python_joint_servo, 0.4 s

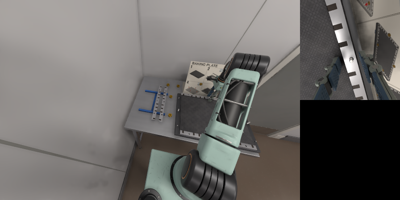R joints 16 59 -9 65 10 57 64, 622 -228 71, -1 1 -100, 100 -1 -1, 42. Torso joints 436. Base. Head 12 52. Camera -6 151 715, 60 13 -79, 21 -98 0
arm.servo_j([0.285, 1.037, -0.161, 1.127, 0.168, 0.997, 1.120])
arm.gripper.move(0.042)
torso.move(0.436)
base.move(0.000, 0.000, 0.000)
head.move(0.210, 0.908)

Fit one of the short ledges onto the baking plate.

arm.servo_j([0.275, 0.983, -0.162, 1.156, 0.160, 1.017, 1.109])
